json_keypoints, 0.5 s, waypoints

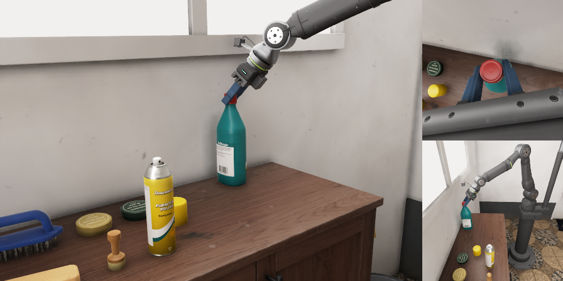R 624 288 1050, 59 28 -76, 43 -90 0, 34. Camera -248 969 1205, 79 -56 -24, -58 -82 -3
{"arm": {"points": [553.3, 254.4, 1141.3, 612.1, 312.6, 1050.2, 635.5, 263.4, 1050.2]}}

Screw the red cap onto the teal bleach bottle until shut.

{"arm": {"points": [553.2, 254.5, 1143.2, 614.3, 308.1, 1052.1, 633.4, 267.9, 1052.2]}}
